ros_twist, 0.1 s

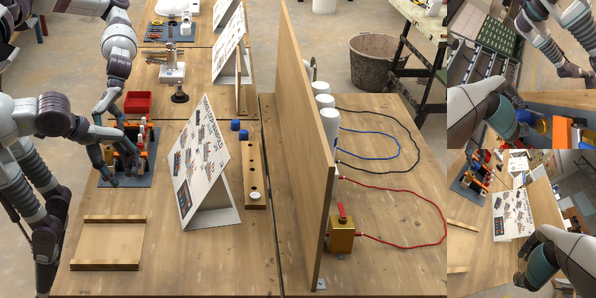R 489 -582 335, 37 -30 -88, 57 82 -3, 36, tips 21 30 153, 30 86 155, 5 87 155. L 356 -2 95, 35 -34 -87, 71 71 0, 30, tips 20 -32 153, 30 -81 154, 5 -84 154. Base. Camera 732 -1712 1185, 2 83 -56, 100 -2 1

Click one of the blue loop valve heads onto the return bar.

right_twist: {linear: {x: 0.000, y: 0.000, z: 0.000}, angular: {x: 0.00, y: 0.00, z: 0.00}}
right_gripper: {position: 0.036}
right_thumb: {thumb_x: 0.000, thumb_y: 0.000, thumb_z: 0.000}
right_index: {index_x: 0.000, index_y: 0.000, index_z: 0.000}
right_middle: {middle_x: 0.000, middle_y: 0.000, middle_z: 0.000}
left_twist: {linear: {x: 0.002, y: 0.000, z: 0.015}, angular: {x: 0.00, y: 0.00, z: 0.00}}
left_gripper: {position: 0.015}
left_thumb: {thumb_x: 0.000, thumb_y: 0.000, thumb_z: 0.000}
left_index: {index_x: 0.000, index_y: 0.000, index_z: 0.000}
left_middle: {middle_x: 0.000, middle_y: 0.000, middle_z: 0.000}
cmd_vel: {linear: {x: 0.000, y: 0.000}, angular: {z: 0.00}}
